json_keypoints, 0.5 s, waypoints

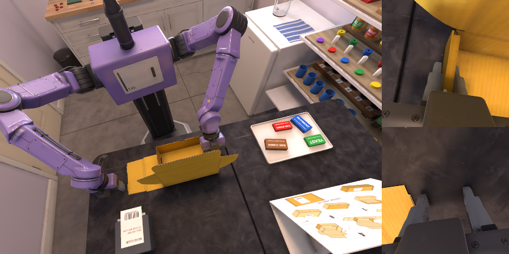R 508 -280 12, 0 0 -100, -18 -98 0, 54. L 579 156 26, 52 -10 -85, -18 -98 0, 13. Base. Camera 803 0 760, -50 15 -85, 40 91 -7
{"right": {"points": [508.1, -280.4, 132.0, 514.9, -243.8, 12.0, 501.4, -317.0, 12.0]}, "left": {"points": [516.6, 167.4, 127.7, 576.5, 139.6, 26.1, 582.4, 172.4, 26.1]}, "base": [0.0, 0.0, 0.000]}

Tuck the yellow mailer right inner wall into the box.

{"right": {"points": [516.1, -267.2, 130.9, 522.6, -230.5, 10.9, 509.9, -303.6, 10.8]}, "left": {"points": [519.0, 169.4, 117.9, 580.8, 143.9, 17.2, 585.9, 172.0, 17.2]}, "base": [0.0, 0.0, 0.001]}
